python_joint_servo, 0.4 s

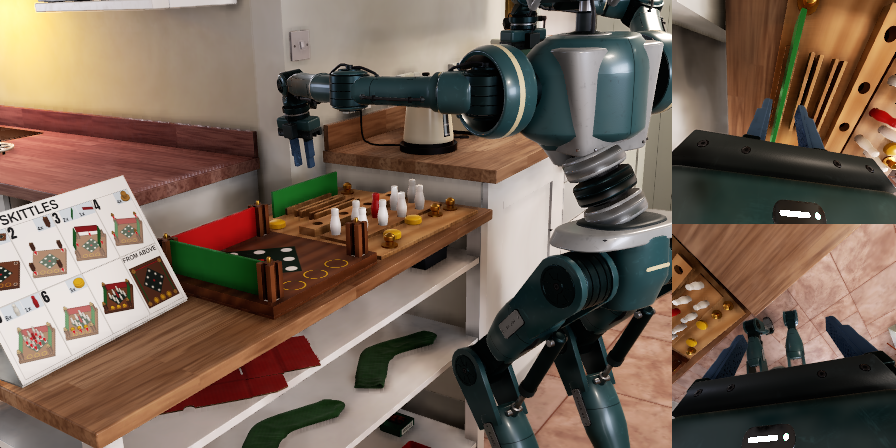R joints 119 41 -93 108 -64 99 -111, 389 -150 1048, 0 0 -100, 0 -100 0, 110. L joints 89 34 -93 37 -81 84 -64, 630 358 859, 5 -13 -99, -92 -39 0, 33. Torso joints 307. Base. Camera -1144 1167 1295, 85 -43 -30, -46 -89 -4
right.servo_j([2.085, 0.720, -1.620, 1.893, -1.109, 1.721, -1.943])
right.gripper.move(0.110)
left.servo_j([1.555, 0.585, -1.617, 0.650, -1.412, 1.472, -1.115])
left.gripper.move(0.033)
torso.move(0.307)
base.move(0.000, 0.000, 0.000)

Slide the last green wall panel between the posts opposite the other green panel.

left.servo_j([1.487, 0.563, -1.615, 0.606, -1.413, 1.410, -1.143])
